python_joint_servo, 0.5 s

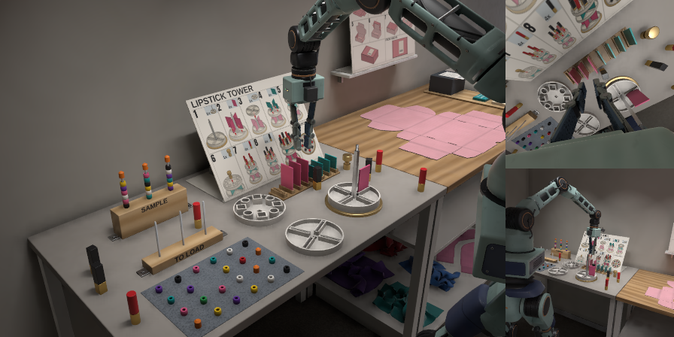R joints 18 55 -26 72 25 60 -4, 547 -330 893, 0 1 -100, -69 -73 -1, 20. Torso joints 369. Base. Camera 148 854 1408, 38 -82 -43, -91 -41 -3
arm.servo_j([0.315, 0.957, -0.455, 1.248, 0.438, 1.042, -0.069])
arm.gripper.move(0.020)
torso.move(0.369)
base.move(0.000, 0.000, 0.000)

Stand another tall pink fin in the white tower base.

arm.servo_j([0.295, 1.044, -0.415, 1.142, 0.426, 1.045, -0.282])
